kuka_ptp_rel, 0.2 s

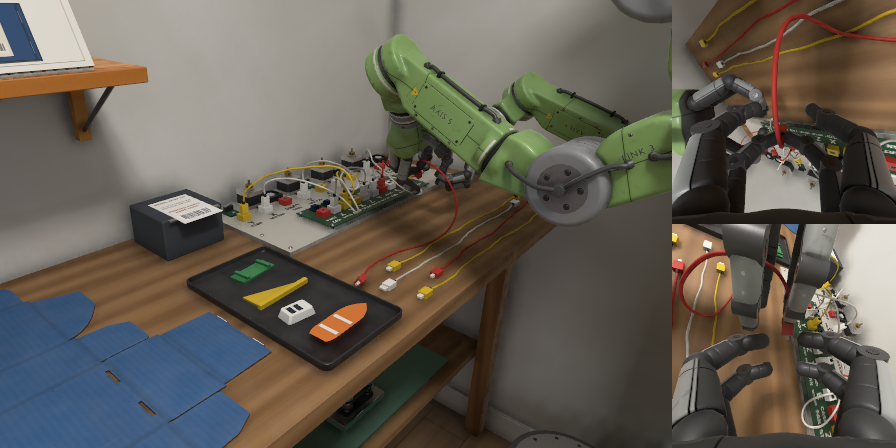R joints -1 -41 60 90 75 -92 24, 461 -13 99, 41 72 -56, 87 -12 49, 27, tips 18 -22 130, 18 21 131, -18 21 130, -18 -21 130. L joints -4 -32 76 72 83 -131 -45, 447 32 114, 10 -57 -82, 36 78 -50, 48, tips 18 31 147, 18 -33 147, -18 -9 143, -18 7 143. Torso joints 647. Base. Camera -28 831 416, 60 -69 -41, -75 -66 1

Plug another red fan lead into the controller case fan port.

R: PTP_REL {A1 3.03, A2 -1.67, A3 3.79, A4 -0.75, A5 6.15, A6 -14.37, A7 0.20}
L: PTP_REL {A1 -0.02, A2 0.71, A3 1.14, A4 -1.51, A5 -0.40, A6 0.16, A7 3.35}
L: GRIP(47.8)
